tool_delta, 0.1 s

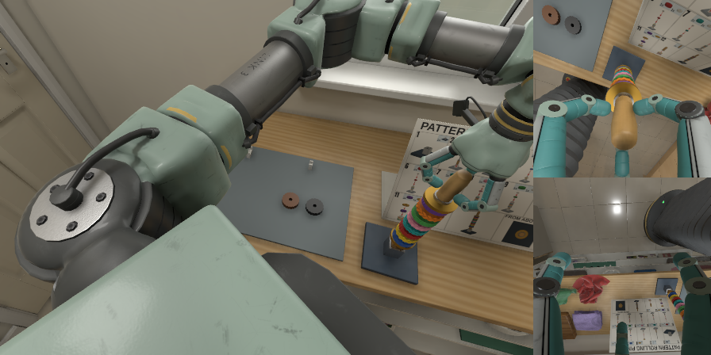R 534 228 -132, 0 100 0, -67 0 74, 142, tips 0 -82 147, 71 41 147, -71 41 147. L 332 387 267, -1 100 0, 82 1 58, 32, tips 0 24 133, 21 -12 132, -21 -12 132. Base. Head 48 52. Camera 693, 0 79 61, 100 0 0

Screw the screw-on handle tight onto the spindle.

R500500500500500500500 L500500500500500428499t500500500i500500500m500500500 B500500500
